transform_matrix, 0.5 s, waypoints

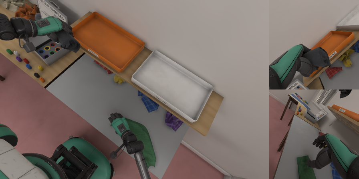R 430 -75 123, 12 32 -94, 32 88 34, 60, tips 15 9 124, 21 84 125, 4 85 125, -13 85 122, -28 86 110. L 556 284 449, 35 -9 -93, -91 22 -36, 12, tips 15 -33 125, 21 -60 125, 4 -60 125, -13 -61 122, -27 -63 109. Base. Camera 322 -179 978, 38 15 -91, 58 -81 11
right matrix: -0.938 0.324 0.125 0.430 0.347 0.883 0.316 -0.075 -0.008 0.340 -0.940 0.123; gripper: 0.060; thumb: 0.015 0.009 0.124; index: 0.021 0.084 0.125; middle: 0.004 0.085 0.125; ring: -0.013 0.085 0.122; little: -0.028 0.086 0.110
left matrix: -0.240 -0.905 0.350 0.556 -0.971 0.222 -0.090 0.284 0.004 -0.362 -0.932 0.449; gripper: 0.012; thumb: 0.015 -0.033 0.125; index: 0.021 -0.060 0.125; middle: 0.004 -0.060 0.125; ring: -0.013 -0.061 0.122; little: -0.027 -0.063 0.109
base: 0.000 0.000 0.000

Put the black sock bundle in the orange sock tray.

right matrix: -0.938 0.324 0.124 0.430 0.346 0.883 0.317 -0.075 -0.007 0.340 -0.940 0.123; little: -0.027 0.086 0.109
left matrix: -0.182 -0.925 0.333 0.663 -0.983 0.169 -0.070 0.285 0.009 -0.340 -0.940 0.446; gripper: 0.008; thumb: 0.015 -0.036 0.124; index: 0.021 -0.058 0.125; middle: 0.004 -0.060 0.124; little: -0.028 -0.063 0.109
